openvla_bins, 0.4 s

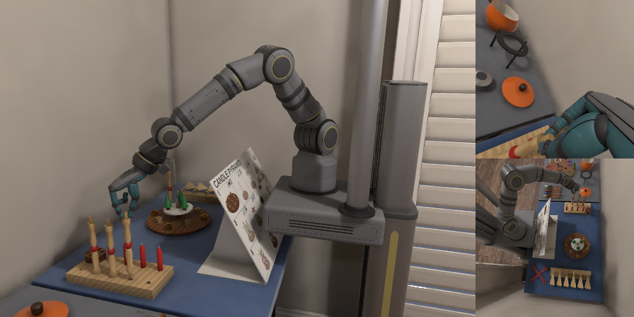R -268 131 836, 0 97 25, -97 5 -22, 0, tips 12 30 105, 13 48 106, 6 37 55. Base. Camera 537, 0 -97 -25

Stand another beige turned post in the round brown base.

119 69 169 128 144 133 0 128 128 128 128 128 128 128 128 128 128 128 128
